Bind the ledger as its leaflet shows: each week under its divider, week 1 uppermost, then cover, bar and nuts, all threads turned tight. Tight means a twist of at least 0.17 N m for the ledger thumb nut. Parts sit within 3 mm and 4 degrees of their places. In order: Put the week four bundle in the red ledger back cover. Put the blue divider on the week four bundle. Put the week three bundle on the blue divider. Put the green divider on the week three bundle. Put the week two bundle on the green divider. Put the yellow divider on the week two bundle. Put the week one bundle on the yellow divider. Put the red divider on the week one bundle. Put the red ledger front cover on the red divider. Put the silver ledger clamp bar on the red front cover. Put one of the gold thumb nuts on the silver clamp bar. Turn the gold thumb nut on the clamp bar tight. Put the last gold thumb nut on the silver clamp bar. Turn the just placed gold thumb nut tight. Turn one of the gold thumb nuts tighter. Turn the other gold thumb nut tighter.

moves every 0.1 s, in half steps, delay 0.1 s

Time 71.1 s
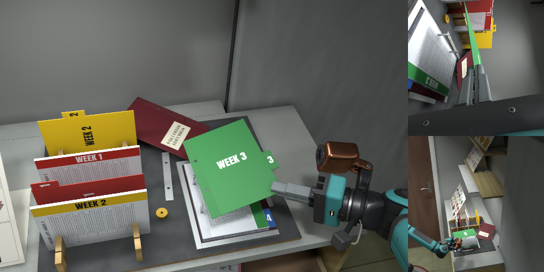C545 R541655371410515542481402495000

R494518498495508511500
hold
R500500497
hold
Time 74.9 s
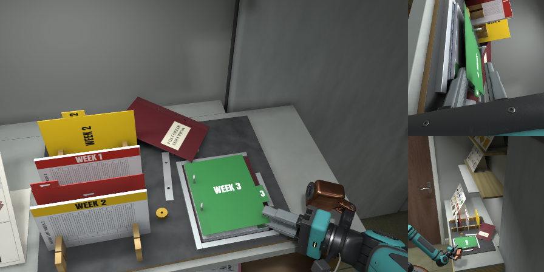C545 R542678371412513546487401503026

R535498480
hold
hold
hold
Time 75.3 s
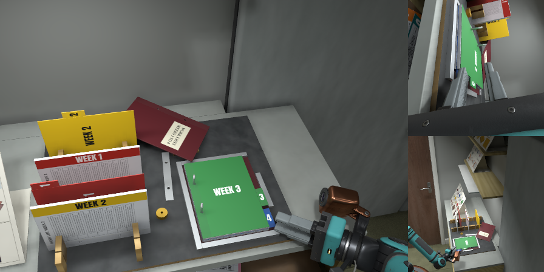C545 R548678368412513546487401503026

hold
R505470494502498499494
R507444493503496498500
R496424491513488493500
R477420490522478486500
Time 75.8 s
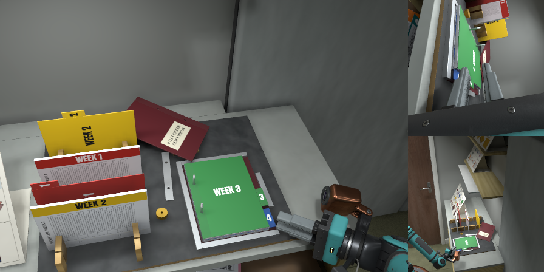C545 R549674368412513545487401502020

R457430493534468481500
R441442495542462475500
R434450495547456474500
R431454497547454474500
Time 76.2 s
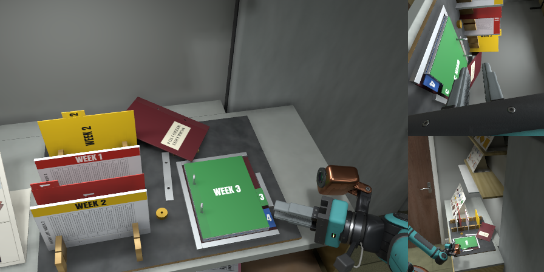C545 R542664367407516533477404482020

R431456498548454473500
R430456497548454474500
R430458498549454472500
R432458498548454473500
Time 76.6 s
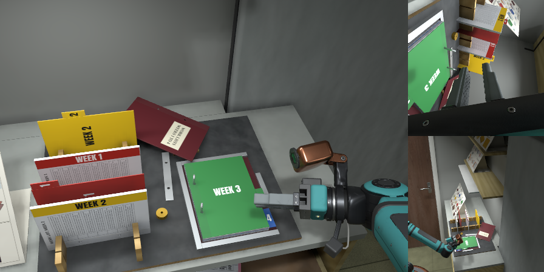C545 R533658367404523516472415456020

R434458499549454472500
R434458499549454472500
R434458498550454473500
R434458500548454473500
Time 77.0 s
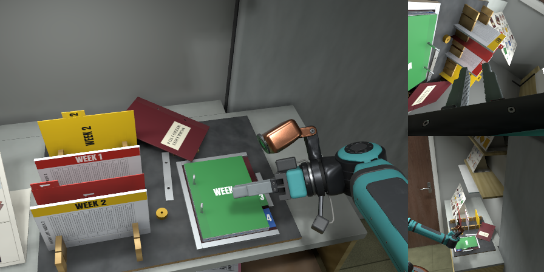C545 R522652367407536500475434429020

R436458500546454474500
R436458501547454473500
R437458501548454472500
R437458503549454472500
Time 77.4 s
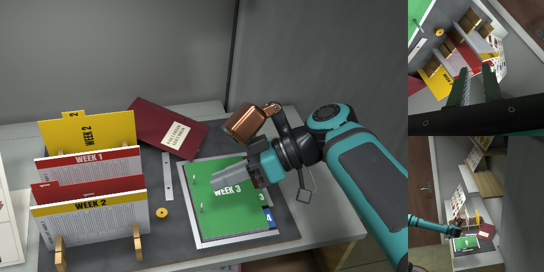C545 R511646367415551489487459410020

R438458506548454473500
R437462505547454474500
R431478503542458475500
R425500499538464479500
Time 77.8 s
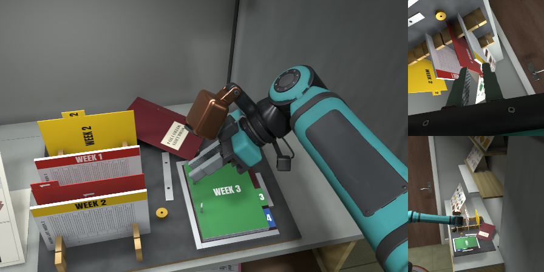C545 R501640368428567484507484401020

R420532492526476486500
R422560485
R427572483505496498500
R436574482
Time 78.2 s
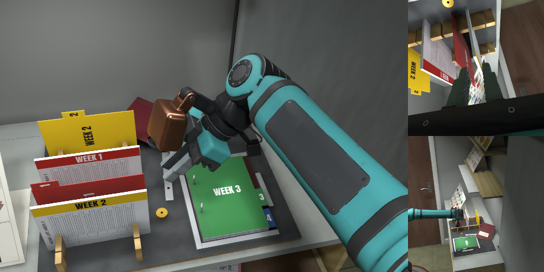C545 R488644368437577485523500403020

R446564484
R456554486
R471534491
R483518494
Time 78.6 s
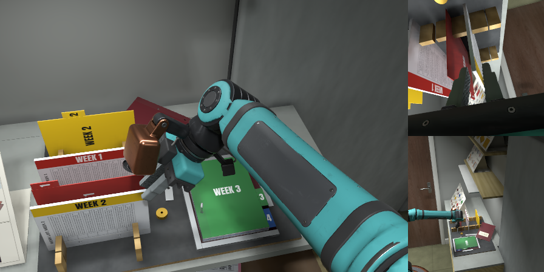C545 R480654366438577486523500403020

hold
hold
hold
R501498498500500500480
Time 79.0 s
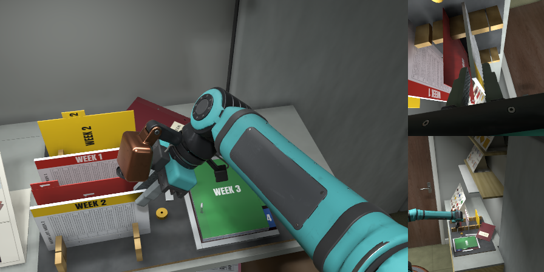C545 R477656365437577486522500403020

hold
hold
R502498496
R505494498
R522476501
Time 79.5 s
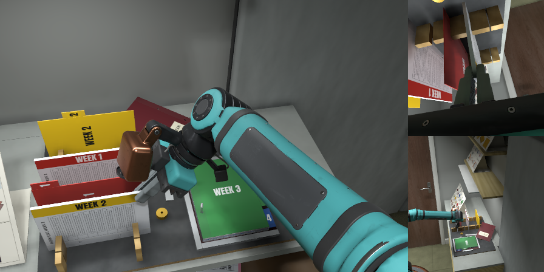C545 R477657366437577486522500403005

R543454507
R574426512
R601412520
R629416526
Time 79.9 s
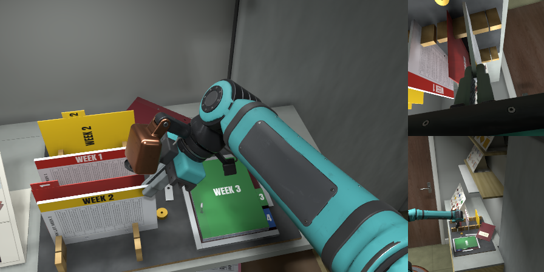C545 R483652367438577486522500403005

R649434531
R665456534
R673472536
R676482535496508500500
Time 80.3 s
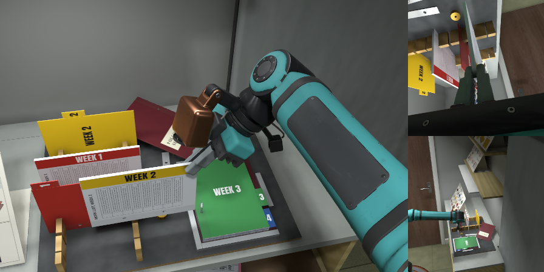C545 R504640372437576486523500403005

R669490530490518502500
R637498514480536504500
R598506499473552508500
R562508483466566511500
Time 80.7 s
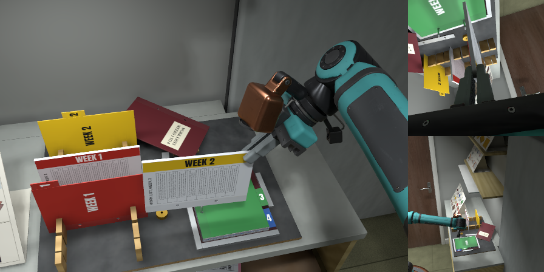C545 R530638377435575487515496401005

R541508475463572512500
R527504471461576512500
R518500470458576511500
R509496472458576515500
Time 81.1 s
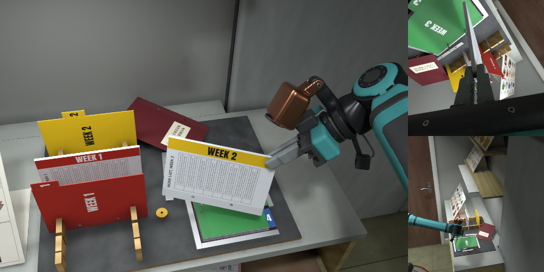C545 R539640374429570499479477405005

R502496476457574517500
R503504483456570526500
R506516490456564535500
R515532499458556546500
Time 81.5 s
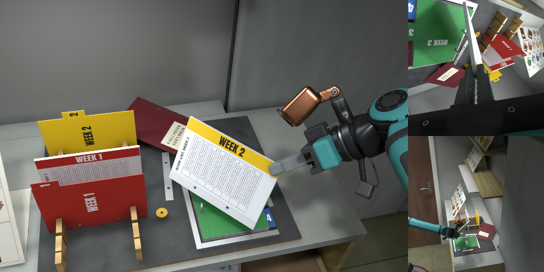C545 R540640371424564514445450433005

R520546504460550556500
R519554506460546561500
R514558506461544564500
R506554504463542564500
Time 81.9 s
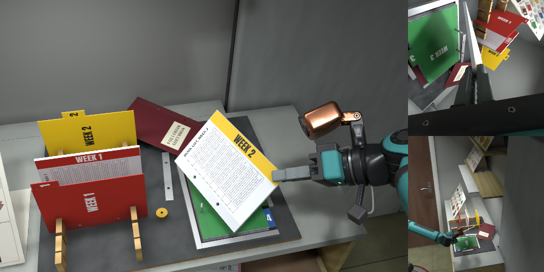C545 R542647371415547523448425459005

R498550501464540561500
R493542498467536555500
R489534496471530547500
R490532496479524538500
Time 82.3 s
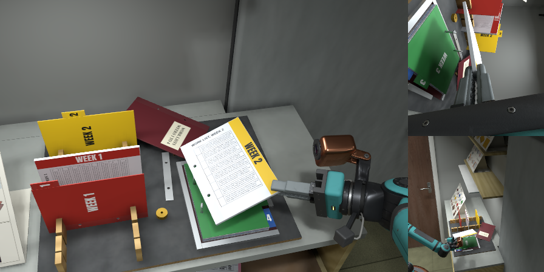C545 R542655372410523536470405486005

R491530496485518527500
R495522497
R497512498497504508500
hold
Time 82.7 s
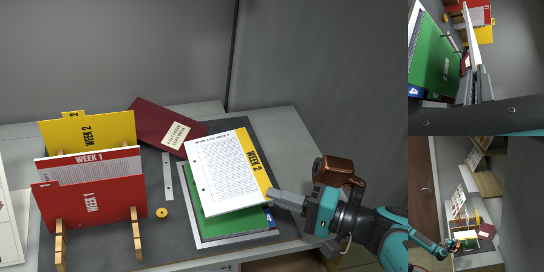C545 R541660372411512545486401499005

hold
R500496497501500501500
hold
R501512499503500503500
R501538499503502503500
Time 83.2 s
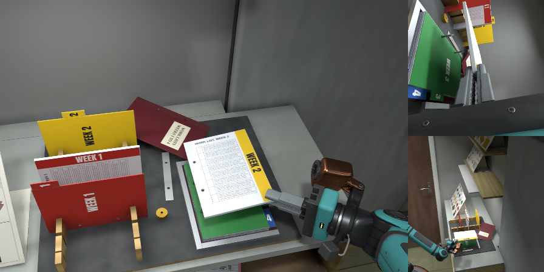C545 R540661372412511545487401500005

R501558501
R500558500
R500544497501500501500
R500530497
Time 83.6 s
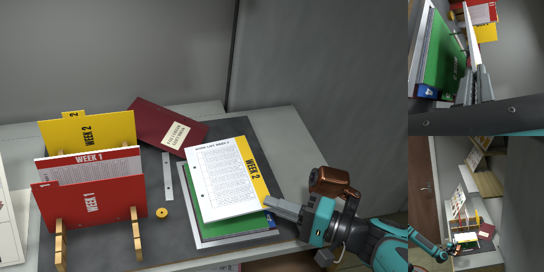C545 R540668372412510546488401499005

R500520497
R500516497
R501514499
R503512500
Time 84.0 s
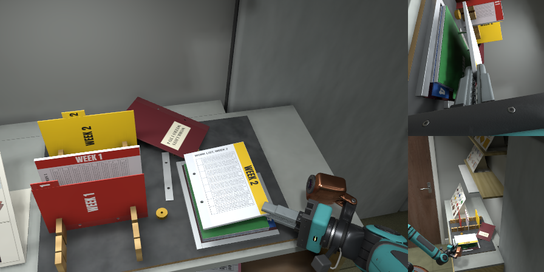C545 R540673372412510546489401499005

R501510499
R499508496
R500506494
hold
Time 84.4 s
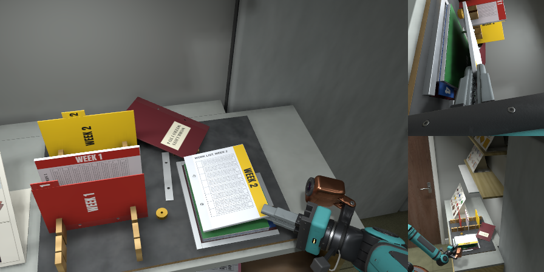C545 R541675372412509546489401499005

R503504497
R500504500
R497506500499500499500
R499508499494500497500
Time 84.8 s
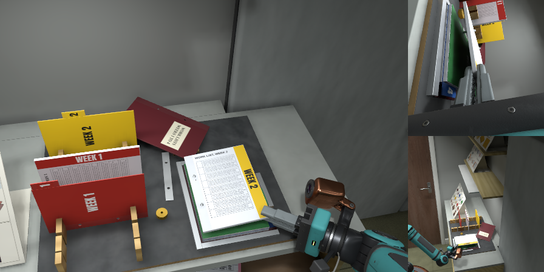C545 R541676372412508546490401498005

R500506497
R502504496497502500500
hold
hold
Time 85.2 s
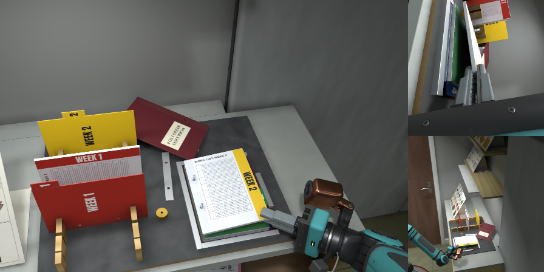C545 R540678372412511546488401501005

hold
R502496499500500500522
hold
hold
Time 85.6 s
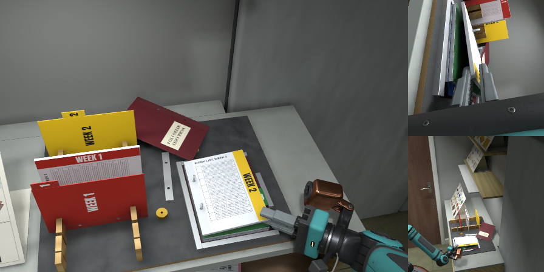C545 R540678372412511546488401501027

hold
R502498496
R514498489
R530498480
R544496475
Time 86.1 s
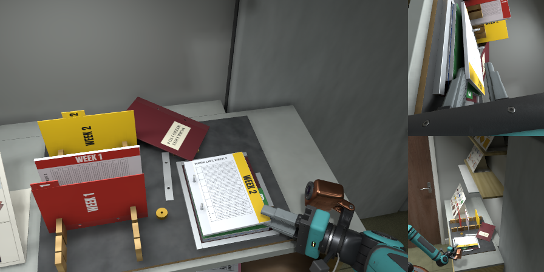C545 R541678372412511546488401501027

R548496474
R535498479
R520498486
hold
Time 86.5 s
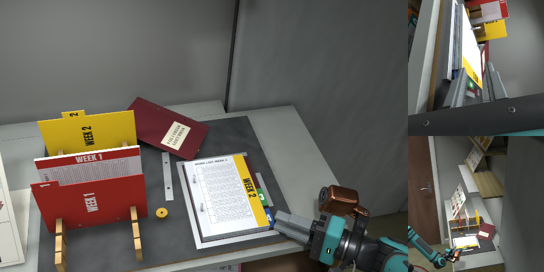C545 R548678368412511546488401501027

hold
hold
R505470496502500499493
R506444498503496497500
R491424508512488493500
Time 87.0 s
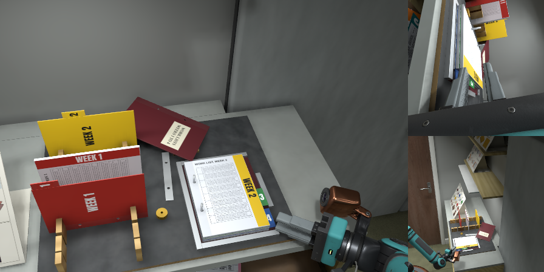C545 R549676368412511546488401501020

R470422523522478486500
R444432543534468481500
R428442555541462477500
R419450563545458474500
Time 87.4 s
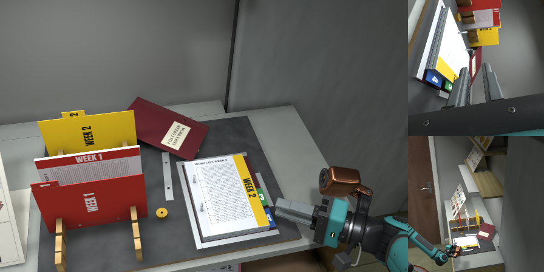C545 R545666371409513539482402491020

R416454563548456473500
R415456566550454473500
R415456566549454473500
R414456567549454473500
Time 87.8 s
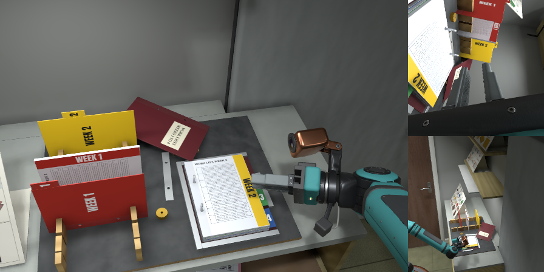C545 R532659381404520521474411462020

R414458567548454472500
R415458568548454471500
R417458568548454471500
R419458570548456474500
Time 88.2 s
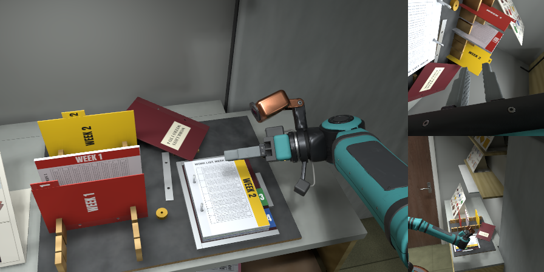C545 R517652394406534501475432431020

R418458569549456472500
R418458570549456473500
R419458570548454472500
R421460571549454473500
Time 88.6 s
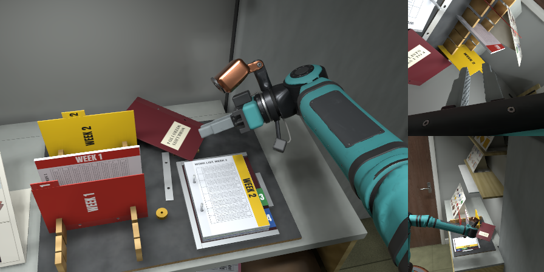C545 R505647403412547491484453413020

R420460573548456472500
R421458573549456474500
R420460573548456473500
R415478565544460475500
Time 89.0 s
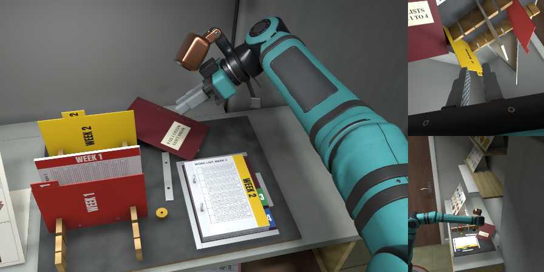C545 R493641415424563484502478402020

R411502553537466478500
R411534527525476486500
R416560504
R426572489
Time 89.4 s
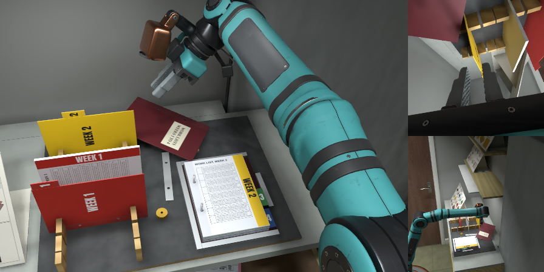C545 R479640425436576485520498402020

R435572483
R445564485
R455554488
R471536491
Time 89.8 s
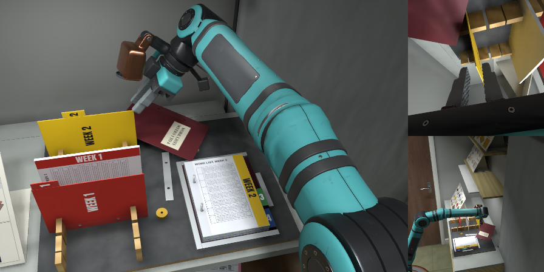C545 R468652423438577485523500403020

R485516493
hold
hold
hold
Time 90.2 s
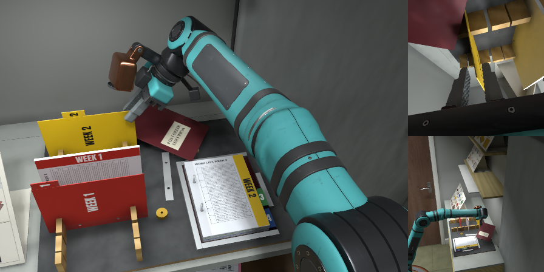C545 R464656423437577485523500403020

R499498497500500500480
hold
hold
hold
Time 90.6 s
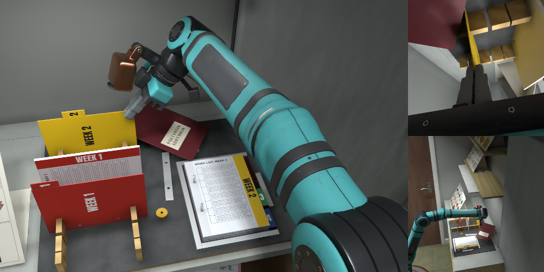C545 R464656423437577485523500403001

R502492496500500500500
R500466496
R502434496
R504394495
R516374499
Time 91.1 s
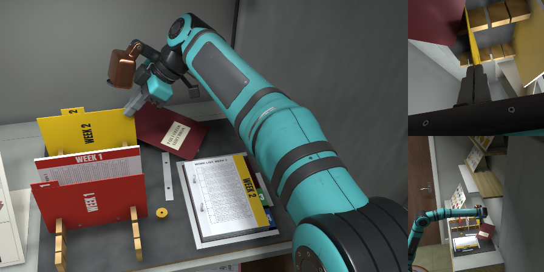C545 R464653423437577486522500403000

R558388509
R605422521
R648460533
R668486537
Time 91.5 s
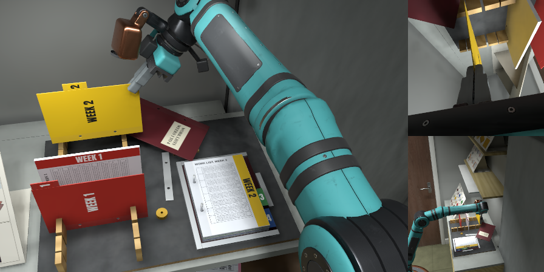C545 R471636424438577486522500403000

R677498537
R679506536
R681510528497506501500
R674512514493514501500
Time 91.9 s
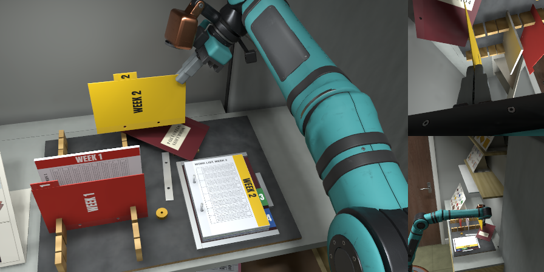C545 R497635430437576486522500403000

R650516480483532503500
R619518443473550506500
R585518411467566508500
R565516391461574511500
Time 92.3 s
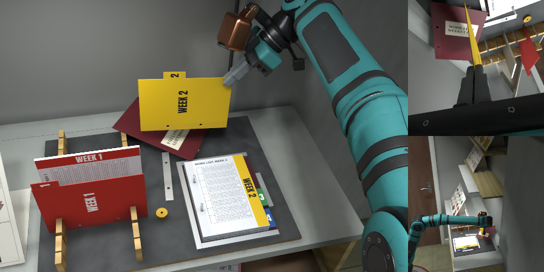C545 R522638430434574489509493401000

R547512384460576511500
R538508382458576513500
R528504383458576512500
R521504387457576517500
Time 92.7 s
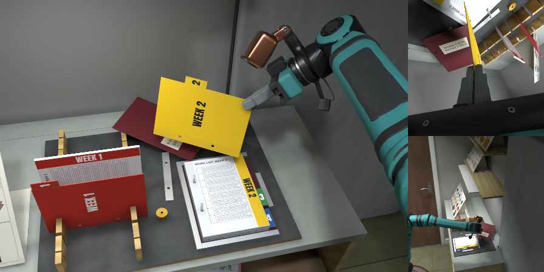C545 R531640413427569502471472409000

R522512395455572523500
R527522404455566532500
R531536416456558544500
R535548425458550554500
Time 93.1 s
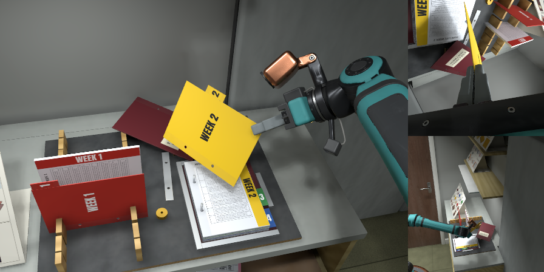C545 R534642396423562516444447436000

R533556429459546561500
R531560431462544564500
R522556430463542562500
R514550431465540561500
